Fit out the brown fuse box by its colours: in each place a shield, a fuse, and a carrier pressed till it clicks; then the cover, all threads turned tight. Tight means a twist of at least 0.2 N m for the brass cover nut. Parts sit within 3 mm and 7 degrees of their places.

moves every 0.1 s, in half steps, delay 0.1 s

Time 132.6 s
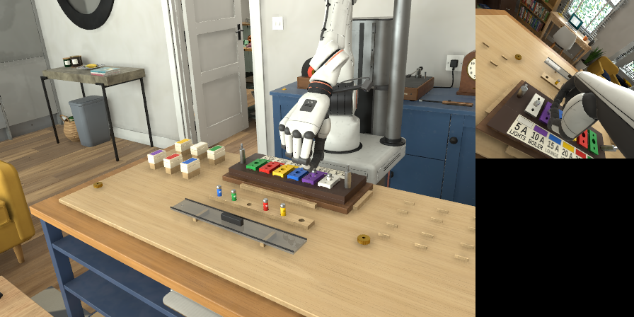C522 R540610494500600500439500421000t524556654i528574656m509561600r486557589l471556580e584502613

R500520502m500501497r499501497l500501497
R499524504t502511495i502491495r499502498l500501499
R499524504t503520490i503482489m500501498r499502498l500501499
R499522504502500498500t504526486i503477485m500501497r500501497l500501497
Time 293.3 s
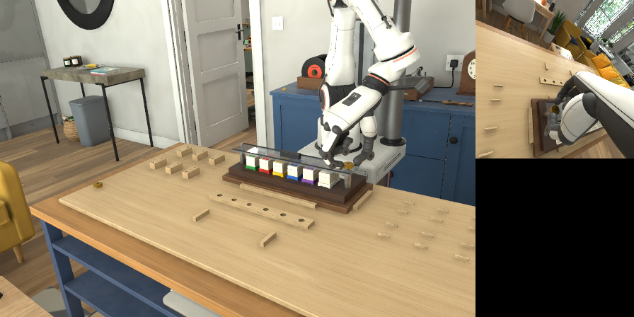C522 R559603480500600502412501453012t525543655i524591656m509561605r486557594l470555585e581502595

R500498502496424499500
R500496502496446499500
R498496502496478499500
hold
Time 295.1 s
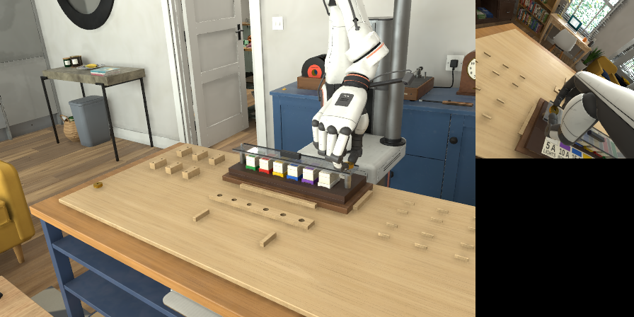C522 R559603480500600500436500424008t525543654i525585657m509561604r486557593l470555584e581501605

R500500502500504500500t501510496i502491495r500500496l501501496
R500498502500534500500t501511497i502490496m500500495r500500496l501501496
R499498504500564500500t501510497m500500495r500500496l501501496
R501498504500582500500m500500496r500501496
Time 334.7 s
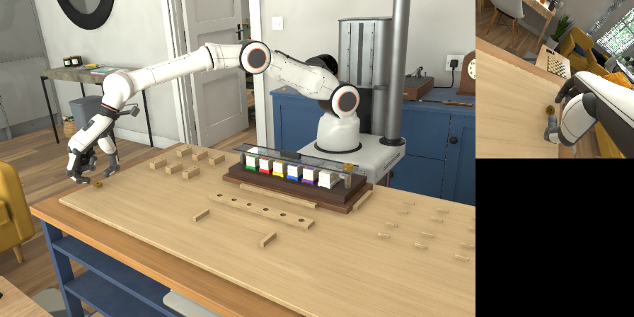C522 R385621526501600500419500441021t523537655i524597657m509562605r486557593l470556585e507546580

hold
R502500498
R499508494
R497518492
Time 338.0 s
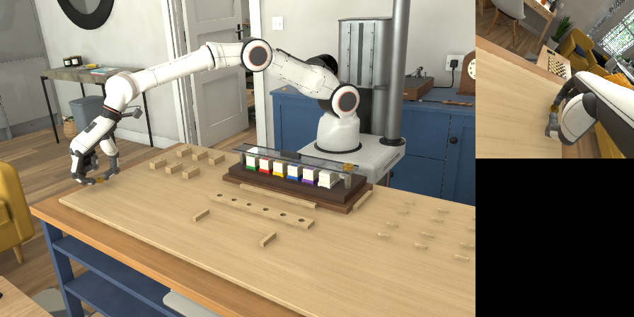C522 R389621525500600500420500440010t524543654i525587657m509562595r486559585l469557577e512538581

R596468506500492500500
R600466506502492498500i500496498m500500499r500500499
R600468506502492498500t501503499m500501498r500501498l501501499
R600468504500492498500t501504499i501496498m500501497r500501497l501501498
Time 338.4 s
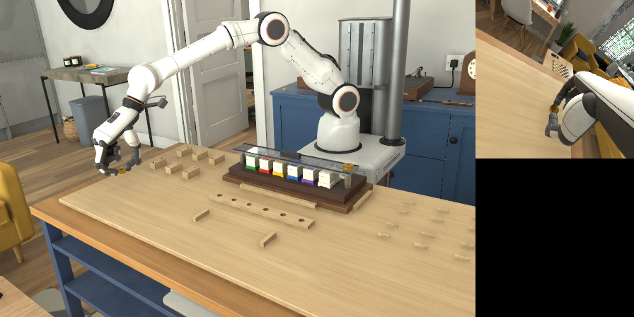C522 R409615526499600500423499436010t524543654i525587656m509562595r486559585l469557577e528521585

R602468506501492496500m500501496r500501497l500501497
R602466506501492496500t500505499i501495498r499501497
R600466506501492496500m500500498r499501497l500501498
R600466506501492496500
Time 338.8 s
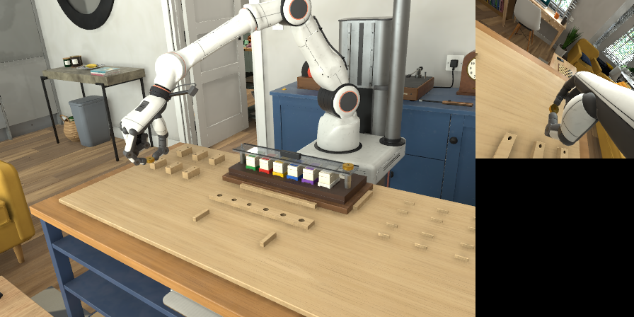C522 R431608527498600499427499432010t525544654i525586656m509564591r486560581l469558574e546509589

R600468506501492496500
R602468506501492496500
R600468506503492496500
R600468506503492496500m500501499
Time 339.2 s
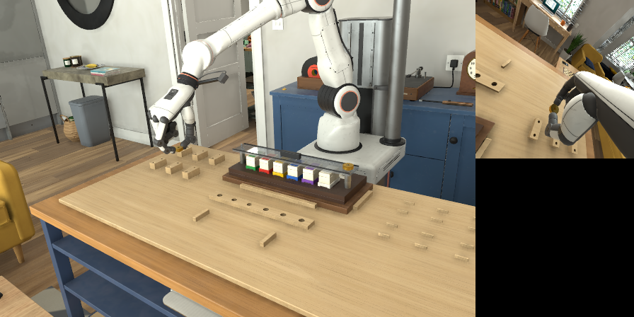C522 R453601529499600499431499428010t524544655i525586656m509563590r485561580l469559573e565503595

R600466506501492496500
R600468508501492496500
R600472506501492496500
R598478506500492498500
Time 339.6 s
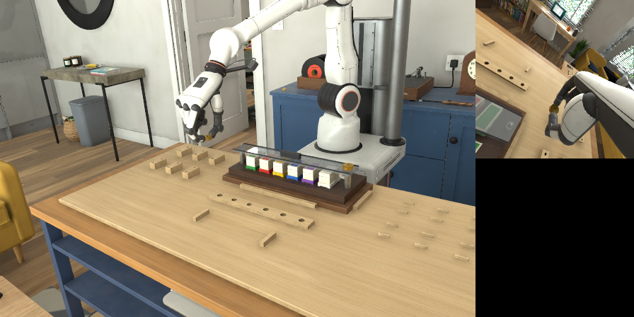C522 R474595530499600500435499424010t524544655i525586656m509564589r485561580l469559573e584501604

R590496505501494496500
R576516505501494496500
R544530502
R518530501
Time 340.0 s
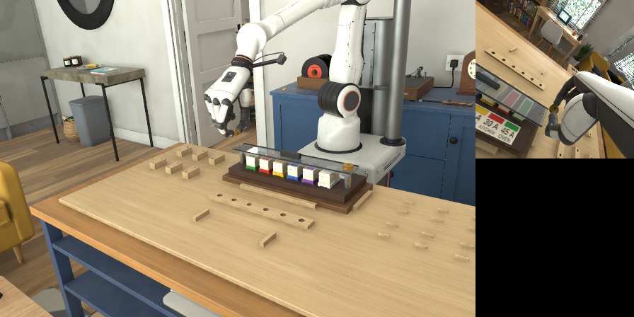C522 R493597531499600500438499421010t524544655i525586656m509564589r485561580l469559572e595503610

R502518500
Rt500503499i500497499m500499501
Rt500502499i500498499m500499503r500499502l501499502
Rm500499505r500499504l501499503
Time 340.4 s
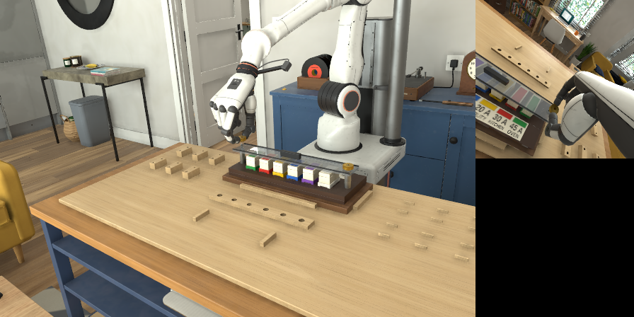C522 R493599531500600500438500421010t524544655i525586656m509564590r485561580l469559573e594503610

R500500500r500499504l501499504
R500506498m500499503r500499503l501499503
R501514496
R501516496
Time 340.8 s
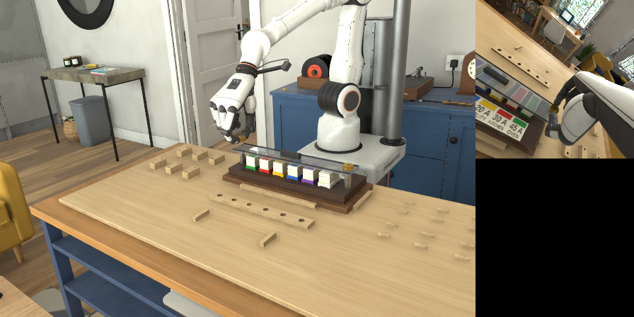C522 R493601531500600500438500421010t524543655i525587656m509562595r486559585l469557577e594503609

R500514500
hold
hold
hold
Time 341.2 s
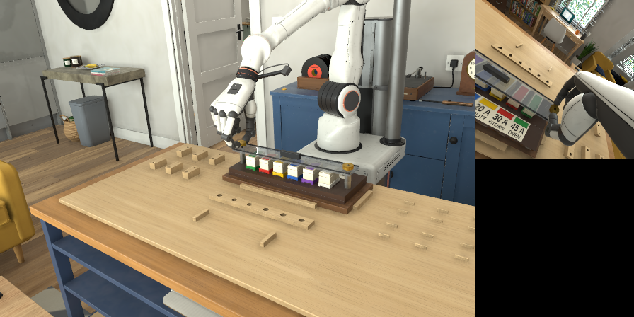C522 R493603531500600500438500421010t524543655i525587656m509562595r486559585l469557577e593502609

R500500500
hold
R500502500t501503499i501496499m500500501
R502506500m500501500r500500499l501500499
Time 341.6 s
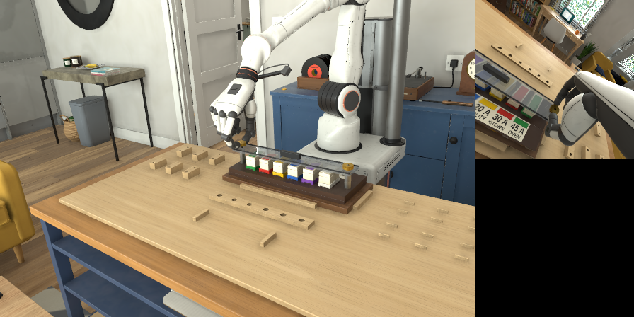C522 R493603531500600500438500421010t524543655i525587656m509562595r486559585l469557577e593502609

R502508500500508500500t501504499m500501499r500501498
R504506501502522500500i501496498m500501497r500501497l500501498
R504504501502532500500t501505499i501495498m500500496r500501497l500501498
R504504501500534500500t501506498m500500496r500501497l500501498
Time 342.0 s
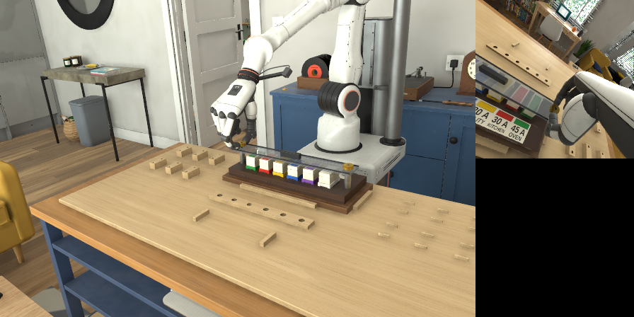C522 R493604531500600500430500428010t524544654i526586656m509563593r486560583l469558575e594503611

R502504502500534500500t501506498i500494498m500501497r500501497l500501498
R502502502502536500500t501507498
R502502502502538500500i501493498
R502502502502538502500t502507498m500500499l501501499
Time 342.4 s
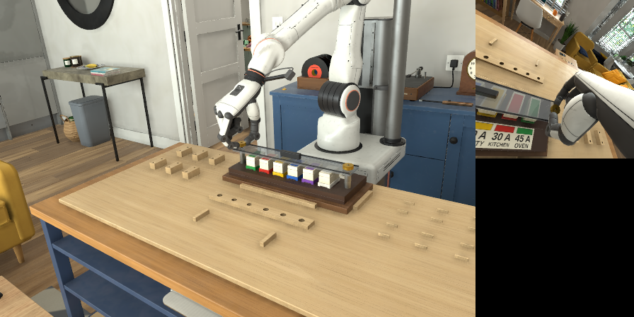C522 R494604530501600500414500449009t523545654i525585655m509564590r486561580l469559573e594503613

R502502502502540502500
R502502502502542500500i501494498r499501499
R502502502502542500500
R502502502502546500500
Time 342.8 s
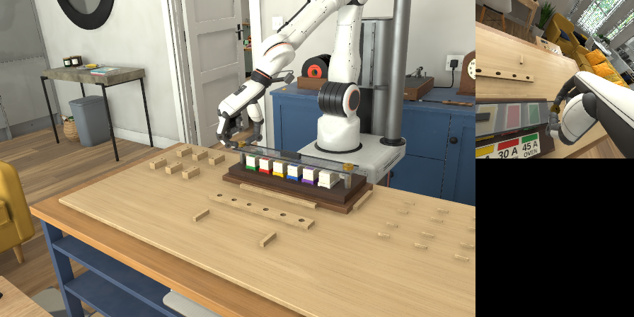C522 R494604531501600499403500477008t524545654i526585656m509564589r486561579l469560572e591503613

R502502502502566500500
R504502503502584500500
R504500503502592500500
R504502501502598500500
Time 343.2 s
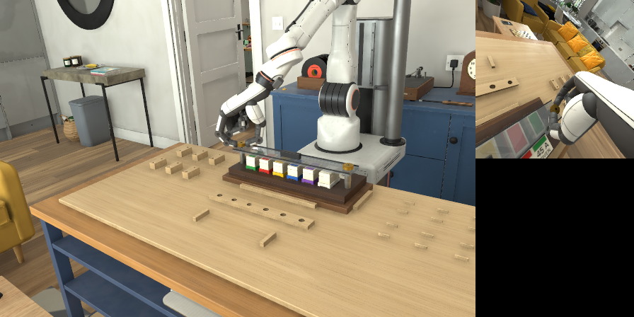C522 R494604531500600499404501530008t524545655i526586656m509564589r485561579l469560572e582501603

R504502501502604500500
R504502501502606498500
R504500499503606496500
R504500499503608496500
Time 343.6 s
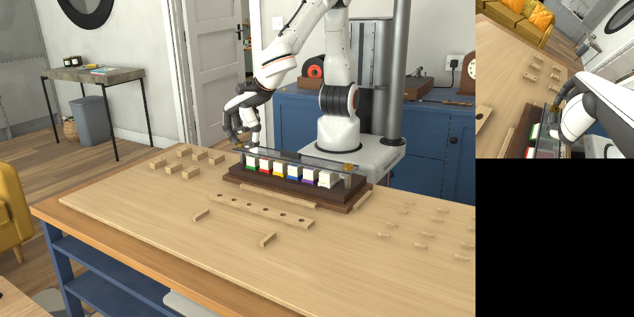C522 R495604531499600499453500588008t525545655i526586656m509564589r485561579l469560572e568504583

R504500499500608498500
R502498498500608498500
R502498498500608498500
R502498498500608498500
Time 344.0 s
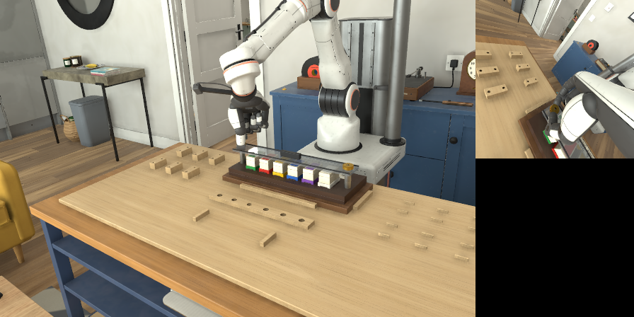C522 R495604530499600500531500595009t525545655i526585656m509564589r485561579l469560572e553511572

R502498498498608498500
R500498498498604500500
R500498498498604500500
R500498498496602499500
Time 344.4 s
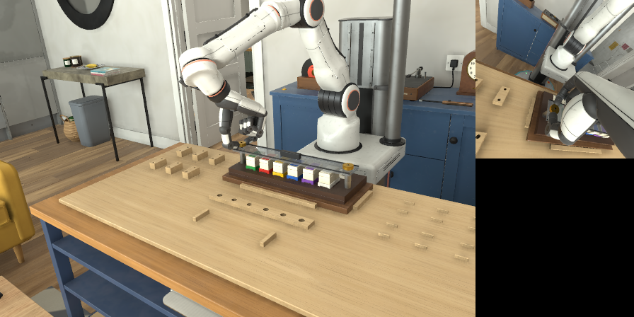C522 R495604530499600502591500542008t525545655i526585656m509564589r485561579l469560572e544514574

R500494500496576499500t500503499i500497499
R502492500496532501500t500500501i500501500l500500501
Rt500499500i500501500l500500501
Rt500499499i500502500l501500500
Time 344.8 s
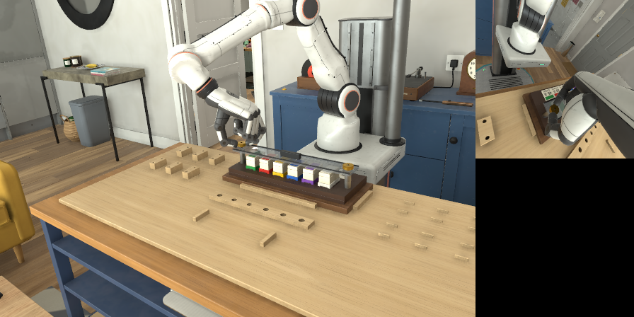C522 R495603529500600501600500499011t525543656i525586656m509564589r485561579l468560572e545512579

Rt500499499i500502500l501500500
Rt500498499i500503500
R502498502500500500500
hold
Rt500501500i499501500m500498507r500500504l500499502
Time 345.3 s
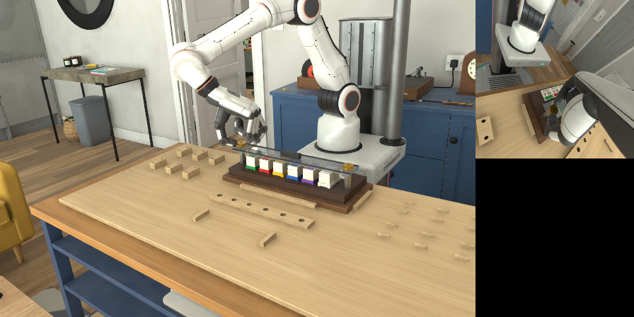C522 R495603529500600500600500499015t525540655i525589656m509564589r485561579l469560572e545512579

R499498504i499501500m500497510r501496508l501496505
R499496504500490500500t500502500m500498511r500498505l501497509
R501496504500454500500i500501500m500500508r500497506l501499505
R503498505500418500500m500501506r500497505l501500503
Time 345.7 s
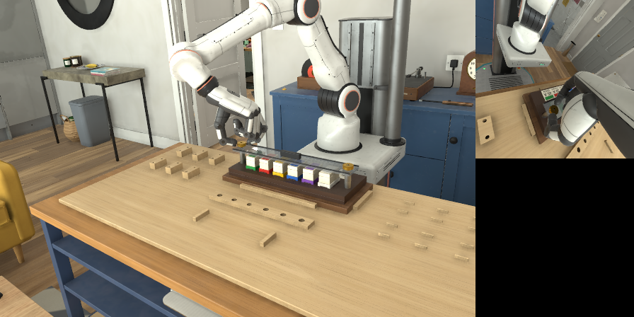C522 R495603530500600500600500507012t525542655i525590656m509561600r486558586l469556580e545513577

R504498503502400500500r500498505l501500502
R504496503502392500500r500500503l500500502
R504498503502390500500r500501502l500500502
R503498505504392501500r500501502l501500502
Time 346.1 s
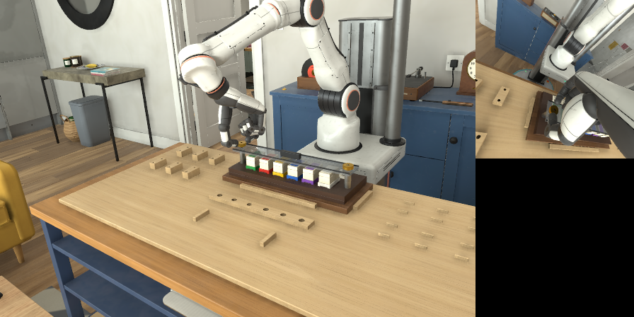C522 R495602530500600498568501574013t525542655i525591656m509562605r486556592l469556582e550512572

R501498506504390503500
R499498506502390502500l501499501
R499496506502390502500
R499496504502390502500
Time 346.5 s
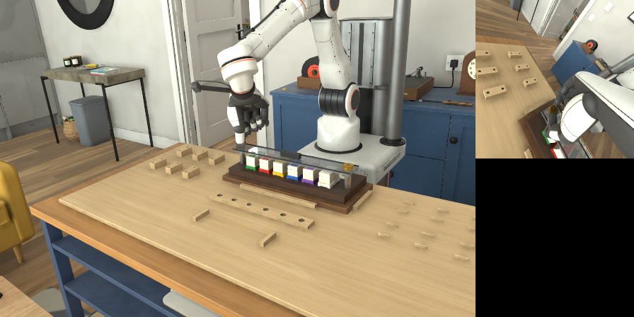C522 R495603531501600499491501600013t525542655i525591656m509562605r486557594l470556584e564506579

R497496504502392502500
R497498504500390502500
R497498504500392502500
R499500504498394502500t500502500i500499500
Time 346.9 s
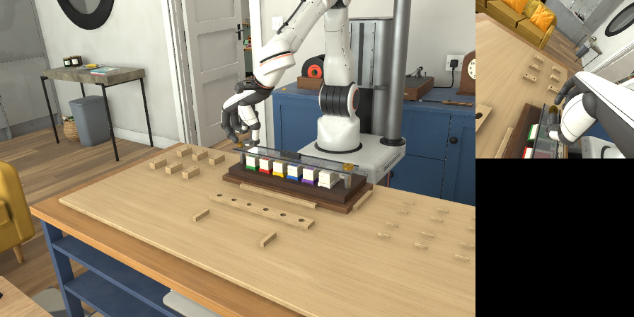C522 R494603531501600501415500552013t525542655i525591656m509562605r486557594l470555584e578501598

R500500502498406502500t499500500i500495500
R500500502498414502500
R500498500498432502500i501495500
R500498502498486502500i500495500
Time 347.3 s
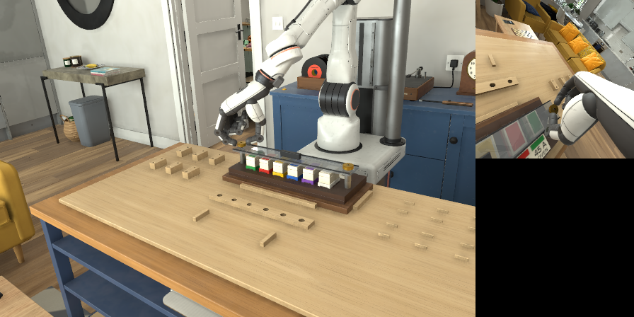C522 R494603531501600501400501496011t524542655i525587657m509562605r486557594l470555584e589502612

R500498502498546502500t500503499i500498499
R502500500498574502500t501506498i501495497m500500497r500501497l500501497
R502500500500590502500t502510496i502492495m500500495r500500496l501500496
R502500498500600500500i502491496r500500496l501501496
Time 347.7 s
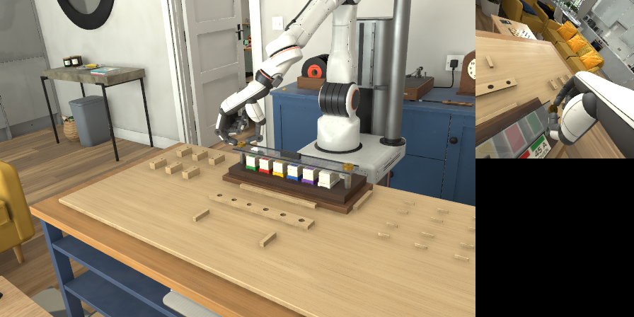C522 R494603532500600499404500528007t524545654i525585656m509562603r486557592l470556582e582501604

R505500497500608500500t501510497m500500495r500500496l501501496
R503500496502610498500m500500496r500500496
R501502496502610498500t502510496i501491496m500500496r500501496l500501497
R500502498502610498500t502511496i501490496m500500496r500501496l500501497
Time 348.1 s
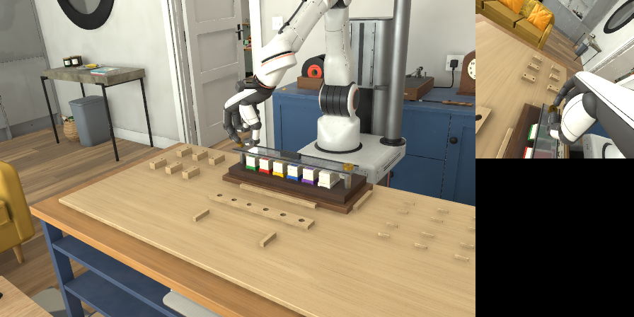C522 R495602531499600499454500589006t523546654i526585656m509562597r486557587l470557578e568504583

R500502498500610498500m500500496r500501496l500501497
R500504498500610498500m500500496r500501496l500501497
R498504498498612498500m500501496l500501497
R498504498498610498500r499502498
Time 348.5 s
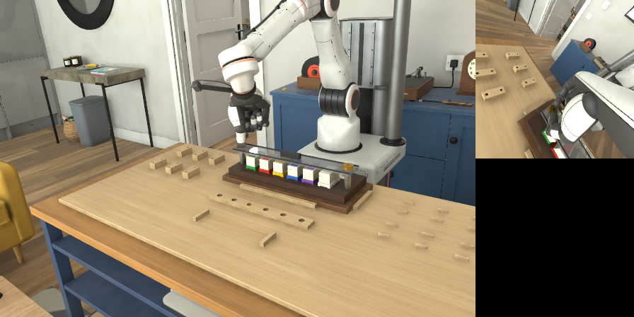C522 R496602530499600500535500594006t524546654i525584656m509562591r486558582l469559574e553511572

R498504500498608498500
R496504499498610498500t502508497i502493497m500501499
R496504501498606498500t500503499i500497499m500500501r500499500
R497502504498598500500t500499500i500501500r501499501
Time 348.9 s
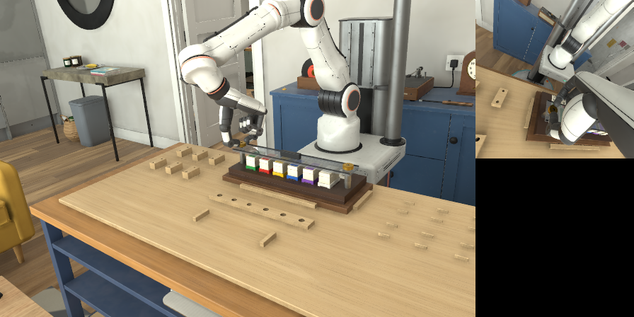C522 R495603529500600501595500530007t523546654i526585656m509563589r486559580l469559572e545514575

R499502504498534500500t500498500m500499501
R501500504496454499500t501498500i500502500
R504500503496408499500t501498500i500502500
R504496503500394500500t500496500i499504500
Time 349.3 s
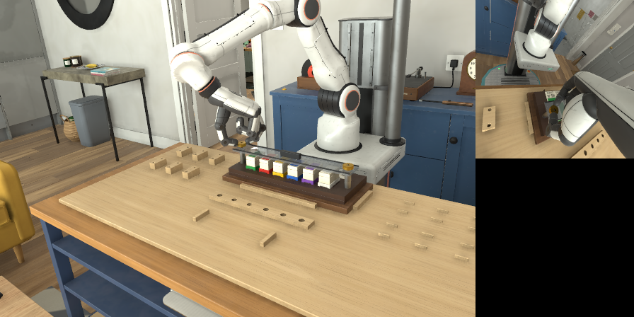C522 R495603530500600500594500535010t523543654i525587657m509563590r487559581l469559572e546513574

R503496505502390500500
R503498505502390500500t500499500i500503500m500500502r500499502l500499502
R501498504502390500500t501502500i500501500m500499508r499499506l500499504
R499496506504390503500m500498510r499499505l500498504
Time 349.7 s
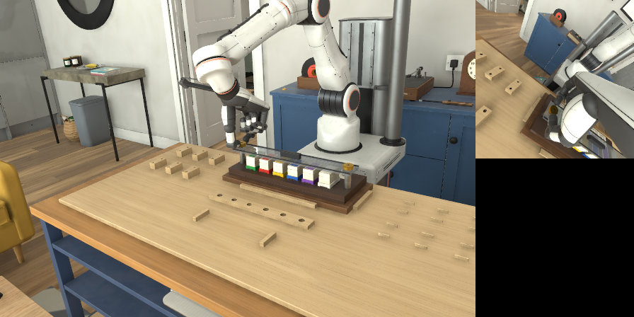C522 R495603530501600499538501592015t523540654i525591657m509562592r487558582l469558574e555510573

R499496506502390502500m500500509r499501506l501498507
R499496506502392502500m499501506r500501505
R499498504502390502500m499501504r500501505l500500504
R497498504500390502500m500500503r500500503l500500503
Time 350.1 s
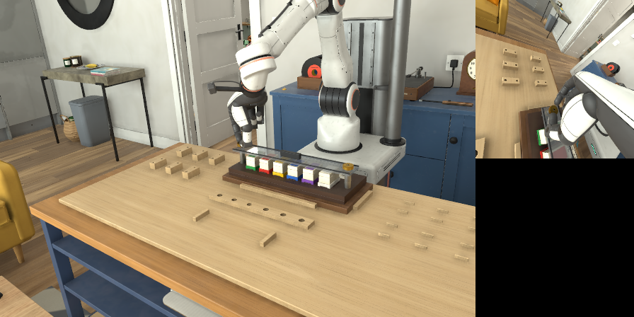C522 R495603531501600500448500585013t524542654i525591657m509562604r486558591l469556582e570503586

R497498504500392502500r500499502
R497498504500394502500
R500498502498402502500t500505500i500495500r500499501l501499501
R500500502498412502500
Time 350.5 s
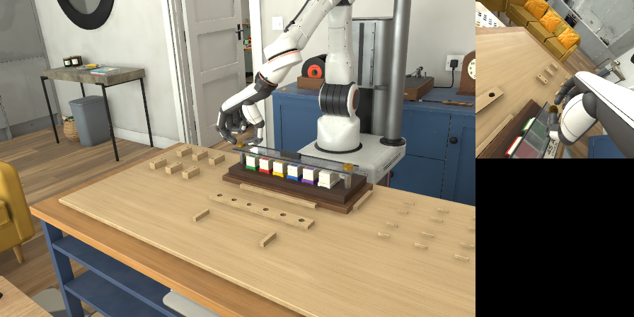C522 R494603532501600501405501532012t524542654i525591657m509561605r486558593l469556584e584501606

R500500502498420502500t500499500i501495500l501500501
R500500502498468502500t499499500i500499499
R500500502496530501500t500503498i501495497m500500498r500500498l500501499
R500500500498566502500t501508497i501492496m500499495r500500496l501500496
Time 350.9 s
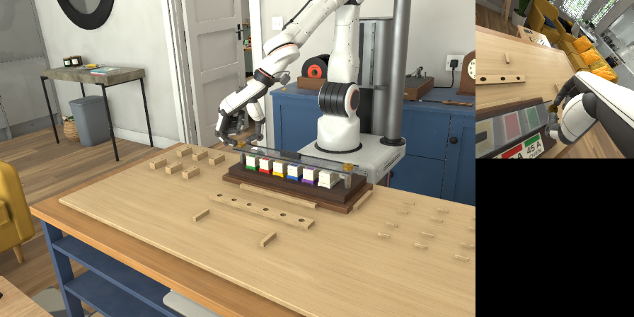C522 R494603532501600501400501496009t524544654i525587657m509561605r486557593l470556585e588502611

R502500500500586502500t502510497i502490496r500500496l501500496
R502500498500598500500m500500495r500500496l501501496
R502500498500606500500t502511497i502491497m500500495r500500496l501501496
R502502498502608498500t502511496m500500496r500501496
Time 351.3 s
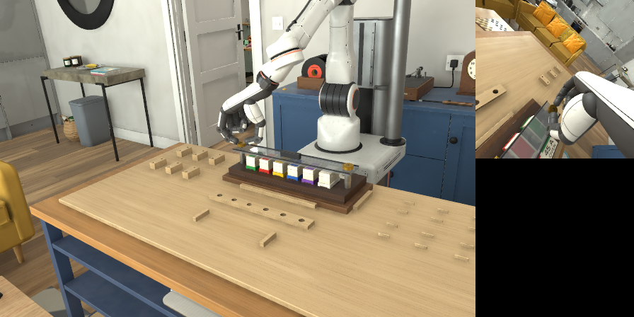C522 R495603532500600499419500558007t524545654i526584656m509561599r486557588l470557579e576502595

R503502496502610498500t502512495m500500496r500501496l500501497
R501502496502610498500m500500496r500501496l500501497
R500504498500610498500m500500496r499501496l500501497
R498504498500608498500m500501497r499501497l500501497
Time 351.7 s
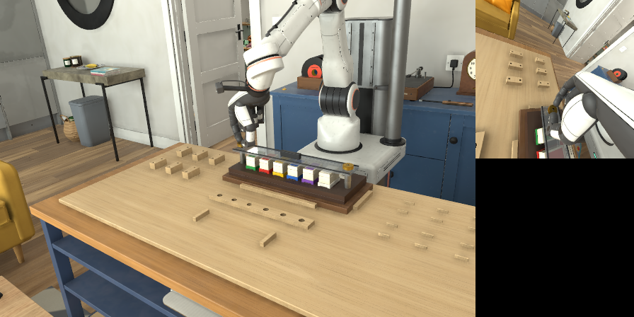C522 R496603531499600500488500599006t523545655i526584656m509561593r486558583l470558575e561507577

R498504498499610496500
R498504498498610498500m500502498r500502498l500501498
R496504499498610498500
R496502501498610498500t503510496i500492497
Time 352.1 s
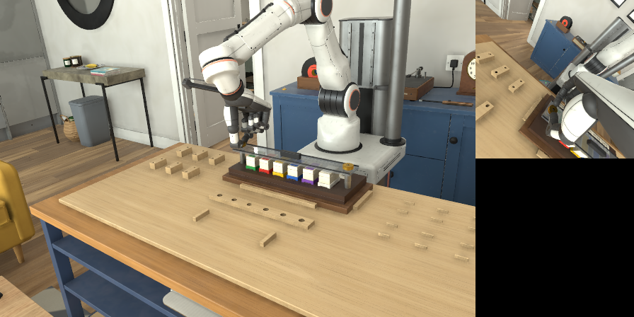C522 R496603530499600501565500576007t523545655i526584656m509563590r486559580l469559572e548513572

R496502501498608498500t501505498i500496498
R497502504496602499500t500499500i501500500m500499501r500499501l500500501
R497502504496578499500i501501500
R499500504496538499500t501498500i500502500
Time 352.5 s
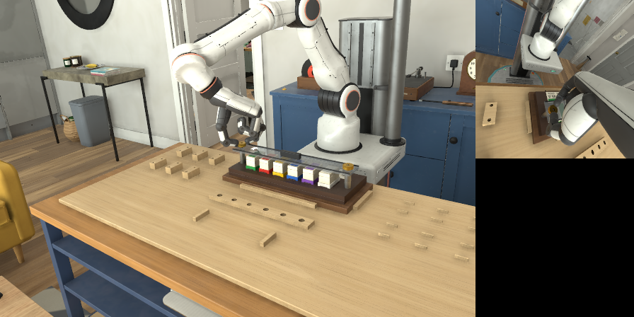C522 R495603529500600502600500509009t522544654i526585656m509563590r486559580l469559573e545513578

Rt501498500i499503500
Rt501497500i500504500
R500500502t500497500
R502500502498478500500t500498500i500501500
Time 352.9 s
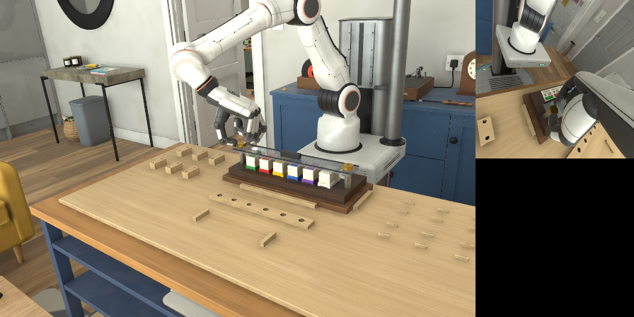C522 R495603529500600500600500500013t523541654i526589656m509562590r486559581l469559573e545512579

R502498502500438500500t501501500i499501500m500499506r500499503l500499502
R504496503500408500500m500500509r500498509l501497507
R504496501502396500500t501502500m500500509l501498504
R504498503502394500500m500500508r500500504l502497505
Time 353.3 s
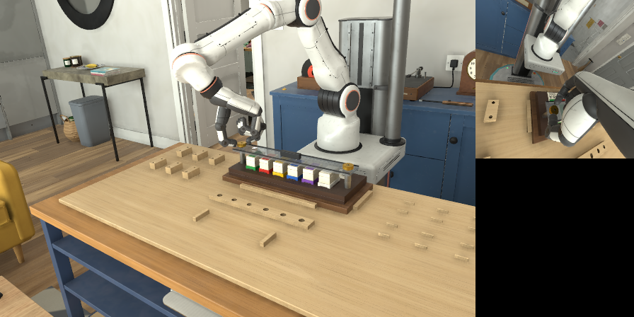C522 R495603530500600499588500548013t524541654i525590656m509562598r486557587l469557578e547513573

R503498505502390500500r500500503l501498504
R501496504502390502500m499500504r500500503
R501496504504390503500r500500503l500500503
R499496506504390503500r499500503
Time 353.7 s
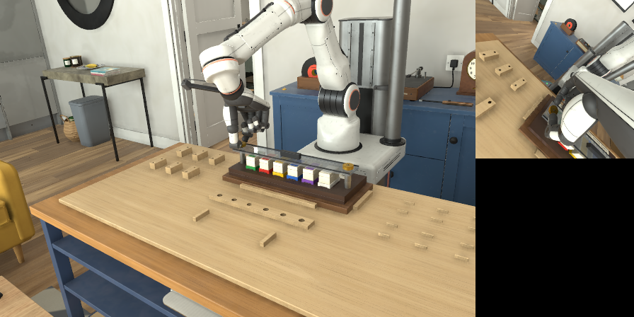C522 R495603531500600499524501597013t524542654i525591656m509561605r486557592l470555582e558509575

R499498504502392502500l500501502
R499498504500390500500i499500500r500500501
R497496504500390502500
R497496504500390502500
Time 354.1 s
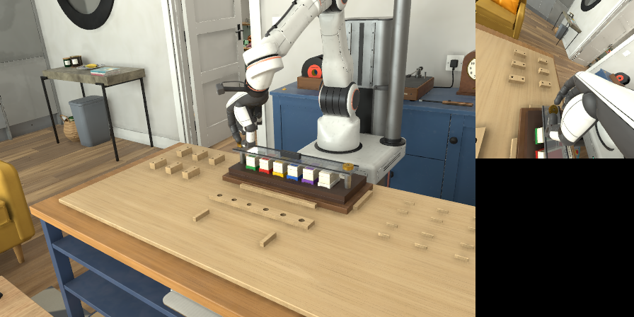C522 R495603531501600500444501583013t524542654i525591656m508561605r486557594l470556584e573502590

R497498504500394502500
R498498502500398502500t500504500i500496500
R500498502498410502500t501505500
R500500502498418502500i501495500
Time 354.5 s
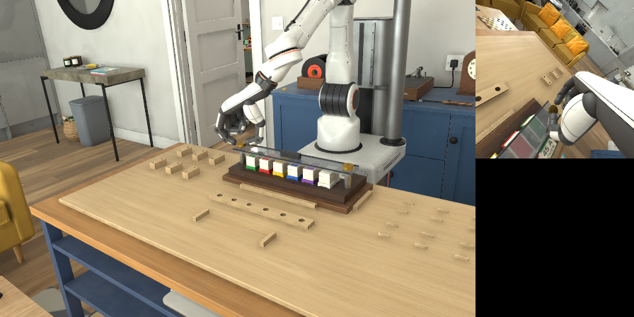C522 R494603531501600501402501520010t524544654i525589657m508561605r486557594l470556585e586502608

R500500502498450502500t500498500i501495500
R500498502495512503500t499498500i500499500
R500500502498558502500t500502499i500497498m500501499r500500498l501500499
R502500500500582502500t501507497i501493496m501500496r500500496l501500496
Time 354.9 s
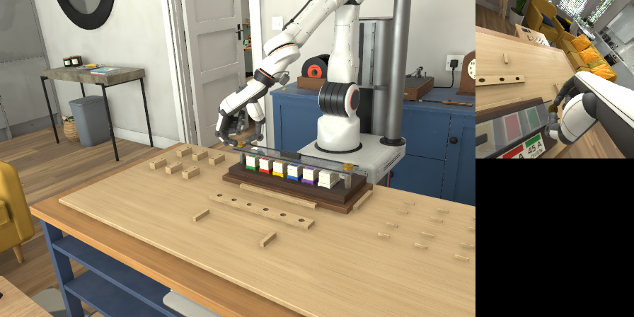C522 R494603532500600500400500504009t524544654i525587657m508561605r486557594l470556585e587502610

R502500498500596502500t501510496i502491495m501500495r500500496
R502500498500602500500m500500495r500500496l501501496
R502500498502606498500t501509498i501493498m500500495r500500496l501501496
R503502496502610498500t502509497m500500496r500500496
